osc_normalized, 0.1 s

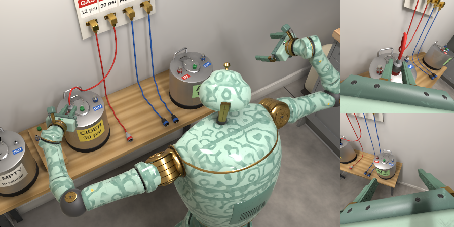R 344 -385 467, 81 20 -55, 40 -87 27, 110. L 582 407 297, 74 -61 -29, -64 -77 0, 24. Base. Camera -499 566 1591, 52 -31 -79, -50 -86 1

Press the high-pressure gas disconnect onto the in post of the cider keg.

[0.000, 0.000, 0.000, 0.000, 0.000, 0.000, -1.00, 0.000, 0.000, 0.000, 0.000, 0.000, 0.000, 1.00, 0.000, 0.000, 0.000]
